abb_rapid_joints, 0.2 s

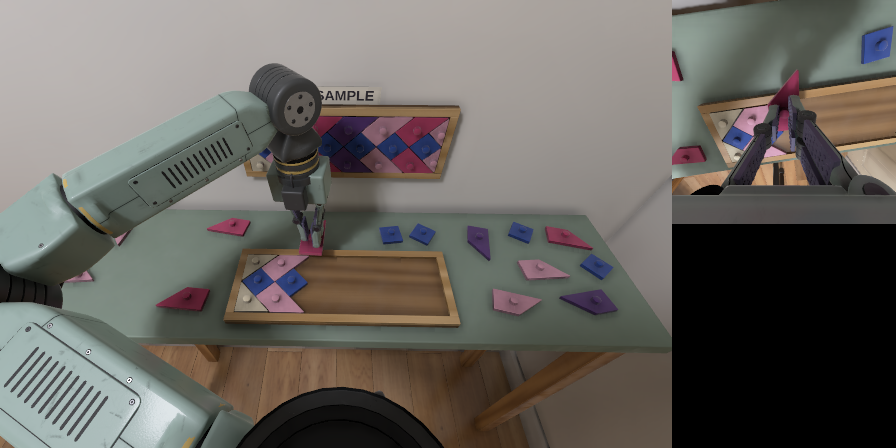R joints -73 96 73 122 73 98 -45, 610 58 79, 0 -7 -100, -13 -99 7, 11. Torso joints 582. Base. Camera 235 2 511, 67 2 -74, 3 -100 0
MoveAbsJ [-72.7,96.0,73.3,122.2,73.2,97.5,-44.9], vmax, fine, tool0;
g_MoveTo 10.8;
Set_torso [582.1];
Set_base [0.0,0.0,0.0];

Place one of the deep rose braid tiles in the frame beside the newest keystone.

MoveAbsJ [-73.2,96.9,73.6,123.7,71.2,97.6,-27.5], vmax, fine, tool0;
g_MoveTo 0.5;
